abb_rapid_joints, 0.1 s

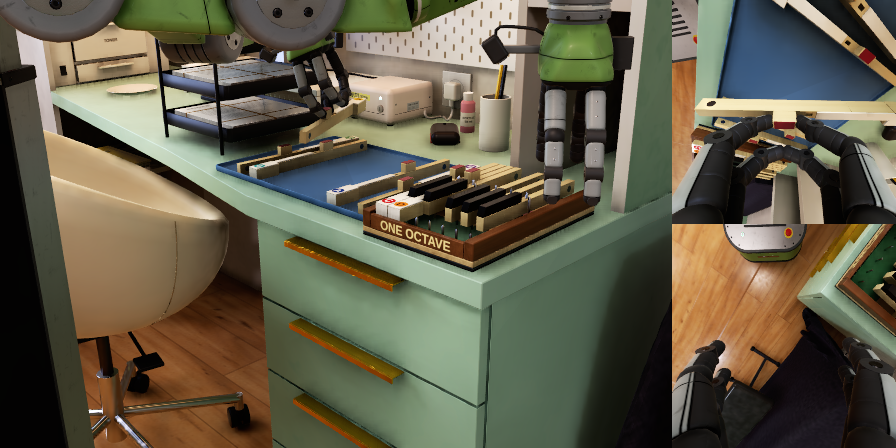R joints -31 29 42 36 128 137 70, 554 93 176, 0 0 -100, 0 100 0, 126, tips 18 -74 147, 18 74 147, -18 74 147, -18 -74 147. L joints 85 -18 69 59 79 -142 -121, 211 583 137, 38 -6 -92, 17 99 0, 19, tips 19 18 146, 18 -18 146, -18 -5 141, -18 5 141. Torso joints 684. Base. Camera 472 -701 407, -19 92 -35, 98 19 -3
T_ROB_R: MoveAbsJ [-31.5,29.1,41.8,36.5,128.1,137.2,69.6], vmax, fine, tool0;
T_ROB_R: g_MoveTo 126.1;
T_ROB_R: Set_thumb [18.4,-73.8,146.7];
T_ROB_R: Set_index [18.4,73.6,146.7];
T_ROB_R: Set_middle [-18.4,73.6,146.7];
T_ROB_R: Set_ring [-18.4,-73.6,146.7];
T_ROB_L: MoveAbsJ [85.2,-17.8,68.6,58.8,79.4,-141.7,-121.4], vmax, fine, tool0;
T_ROB_L: g_MoveTo 19.3;
T_ROB_L: Set_thumb [19.0,17.7,145.8];
T_ROB_L: Set_index [18.4,-17.6,145.9];
T_ROB_L: Set_middle [-18.4,-4.9,141.3];
T_ROB_L: Set_ring [-18.4,5.1,141.3];
Set_torso [683.7];
Set_base [0.0,0.0,0.0];

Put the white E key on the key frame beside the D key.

T_ROB_R: MoveAbsJ [-31.6,29.1,41.8,36.5,128.1,137.2,69.7], vmax, fine, tool0;
T_ROB_L: MoveAbsJ [75.9,-26.0,70.5,67.6,66.0,-132.0,-104.9], vmax, fine, tool0;
T_ROB_L: g_MoveTo 4.4;
T_ROB_L: Set_thumb [18.8,-8.3,132.8];
T_ROB_L: Set_index [18.4,18.9,125.4];
T_ROB_L: Set_middle [-18.4,16.7,128.3];
T_ROB_L: Set_ring [-18.4,-17.5,127.6];
Set_base [0.0,0.2,0.0];
